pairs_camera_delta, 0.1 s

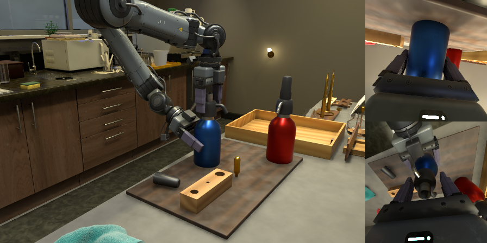R 80 -47 952, -1 96 29, 68 -21 70, 68. L 76 66 985, 72 60 -34, 57 -24 79, 86. Base. Camera 432, 0 -96 -29

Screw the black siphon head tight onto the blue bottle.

R: position x=-1 y=+0 z=-1 rotation rx=-0.1 ry=+0.6 rz=+0.2 | L: position x=+1 y=+0 z=+0 rotation rx=-0.1 ry=-0.1 rz=-0.6 grip=-8 | base forward=+0 left=+0 turn_left=+0.0
